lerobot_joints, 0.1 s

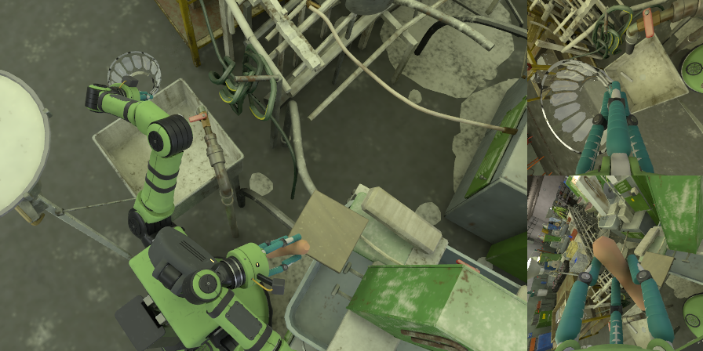R joints 165 28 -75 102 -78 115 99, 295 -107 1662, 89 -15 -43, -28 -92 -28, 44. L joints 146 7 88 116 -107 -74 -134, 272 555 1327, 53 11 -84, -10 -98 -19, 11. Torso joints 918. Camera 125 -215 2808, 18 23 -96, 80 -61 1
{"right_j1.pos": 165.0, "right_j2.pos": 27.6, "right_j3.pos": -75.2, "right_j4.pos": 102.4, "right_j5.pos": -77.9, "right_j6.pos": 115.2, "right_j7.pos": 99.4, "right_grip.pos": 43, "left_j1.pos": 146.3, "left_j2.pos": 7.4, "left_j3.pos": 87.6, "left_j4.pos": 116.4, "left_j5.pos": -107.4, "left_j6.pos": -73.5, "left_j7.pos": -133.8, "left_grip.pos": 11, "t1.pos": 917.9}

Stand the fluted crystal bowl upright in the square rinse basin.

{"right_j1.pos": 164.9, "right_j2.pos": 27.9, "right_j3.pos": -75.1, "right_j4.pos": 102.7, "right_j5.pos": -77.8, "right_j6.pos": 115.1, "right_j7.pos": 99.5, "right_grip.pos": 34, "left_j1.pos": 149.3, "left_j2.pos": 7.0, "left_j3.pos": 87.9, "left_j4.pos": 120.7, "left_j5.pos": -108.3, "left_j6.pos": -69.7, "left_j7.pos": -138.1, "left_grip.pos": 0, "t1.pos": 918.5}
